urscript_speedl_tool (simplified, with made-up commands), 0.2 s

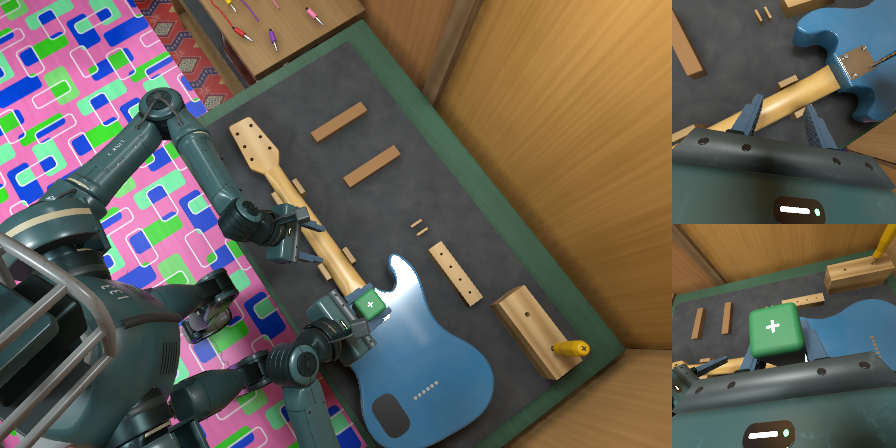R 67 863 69, 63 61 48, 61 0 -80, 42. L -41 1005 201, 64 77 -5, -7 -1 -100, 56. Base. Camera 1128, 0 97 24, 100 0 0

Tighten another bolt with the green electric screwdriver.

right: speedl(in_tool([0.001, 0.107, -0.005, -0.14, 0.00, 0.11]), a=5)
right: rq_move(181)
left: speedl(in_tool([0.000, 0.000, 0.000, 0.00, 0.00, 0.00]), a=5)
left: rq_move(125)
set_base([0.000, 0.000, 0.00])
